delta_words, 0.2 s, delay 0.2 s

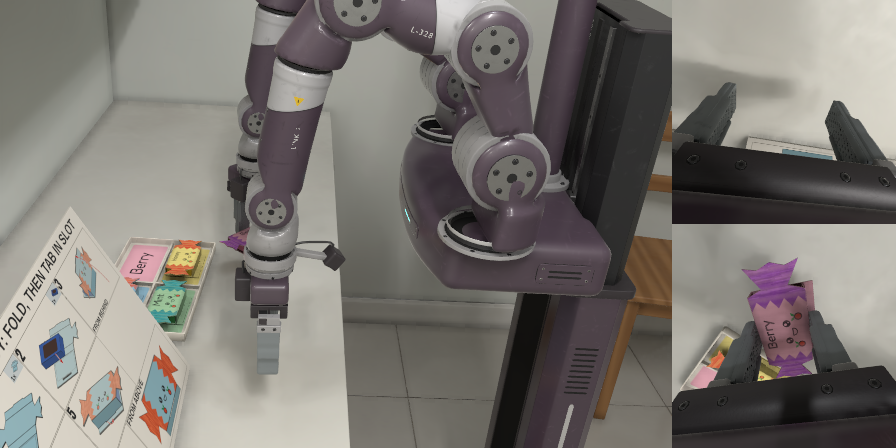R -108 642 1190, -1 100 1, 76 1 -65, 50. L -54 630 842, 0 100 0, 8 0 -100, 94. Base. Camera 712, 3 46 89, 100 -7 0

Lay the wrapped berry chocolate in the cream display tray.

R right 1 away 4 tipaway 0 close 3 L right 1 up 1 away 3 B504515500
